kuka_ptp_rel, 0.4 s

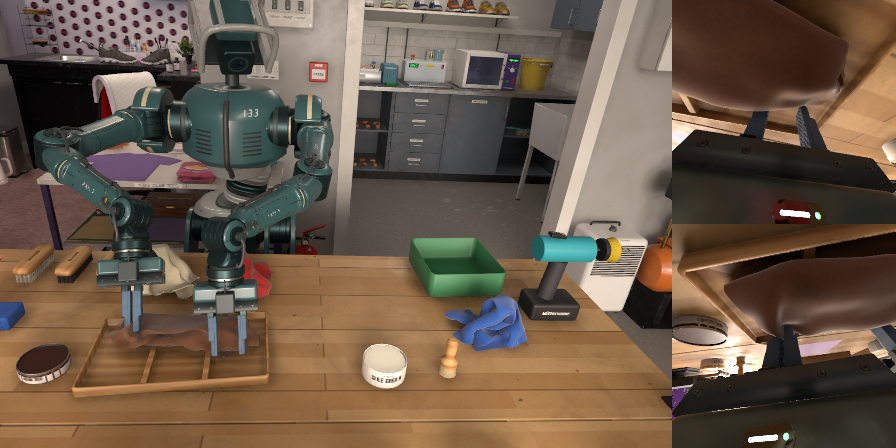R joints 89 23 -101 76 63 -54 53, 658 -88 58, 58 11 -81, -20 98 -1, 3. L joints 81 3 -81 37 66 -75 43, 680 87 32, 30 5 -95, -13 99 1, 37. Torso joints 396. Base. Camera 1351 229 604, -90 5 -43, 3 100 6

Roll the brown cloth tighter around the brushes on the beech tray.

R: GRIP(0.0)
L: PTP_REL {A1 -0.94, A2 0.21, A3 -0.16, A4 0.67, A5 -0.56, A6 0.63, A7 0.67}
